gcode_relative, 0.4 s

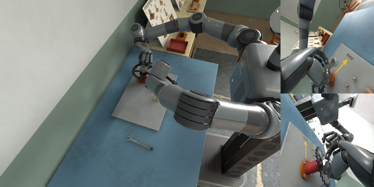R 580 -163 941, 4 66 -75, -71 55 44, 0, tips 17 35 108, 25 56 109, 6 44 68, -13 41 60. L 488 -105 940, 32 -14 -94, 19 98 -8, 4, tips 17 -32 108, 25 -59 109, 6 -45 63, -14 -43 56. Camera 403 590 1682, 16 -59 -79, -97 -23 -3

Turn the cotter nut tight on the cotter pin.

T1 G91 G1 X-0.4 Y-0.7 Z0.3 A1.0 B2.2 C0.1 S0.0
T1 M100 (thumb) -2.3 -14.2 6.6
T1 M100 (index) 1.0 12.6 8.0
T1 M100 (middle) 0.0 0.0 1.4
T2 G91 G1 X0.0 Y-0.1 Z0.0 A0.0 B0.0 C0.0 S0.0
